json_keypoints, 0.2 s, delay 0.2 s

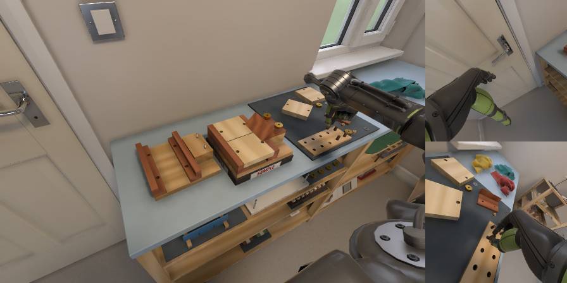R 407 -687 71, 0 -7 -100, 4 -100 7, 0, tips 15 37 124, 16 58 125, 6 44 69, -10 41 61, -22 40 55. L 479 328 318, 0 0 -100, -100 0 0, 96, tips 15 12 123, 21 -106 124, 4 -106 125, -13 -107 122, -28 -104 102. Base. Camera 95 -39 514, 65 -33 -69, -45 -89 0
{"right": {"points": [406.6, -679.2, 190.9, 406.4, -677.2, 70.5, 407.2, -697.1, 71.8], "thumb": [15.1, 36.5, 124.3], "index": [15.8, 58.2, 125.3], "middle": [6.0, 43.6, 68.8], "ring": [-9.8, 41.3, 60.8], "little": [-21.7, 39.6, 55.0]}, "left": {"points": [479.8, 328.9, 437.8, 421.3, 328.6, 318.1, 537.3, 328.3, 317.6], "thumb": [15.3, 12.1, 123.0], "index": [21.1, -105.7, 124.2], "middle": [4.0, -106.2, 125.3], "ring": [-12.5, -106.9, 121.5], "little": [-28.1, -104.4, 102.2]}, "base": [0.0, 0.0, 0.000]}

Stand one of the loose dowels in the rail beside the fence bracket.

{"right": {"points": [429.9, -600.6, 235.2, 429.0, -598.9, 114.8, 434.3, -618.2, 116.1], "thumb": [15.2, 39.7, 123.0], "index": [15.7, 55.0, 124.3], "middle": [5.9, 44.2, 69.0], "ring": [-9.8, 40.8, 61.1], "little": [-21.4, 39.6, 54.9]}, "left": {"points": [479.5, 329.4, 437.8, 421.1, 328.9, 318.1, 537.1, 328.6, 317.6], "thumb": [14.9, 11.5, 123.1]}, "base": [0.0, -0.1, 0.000]}
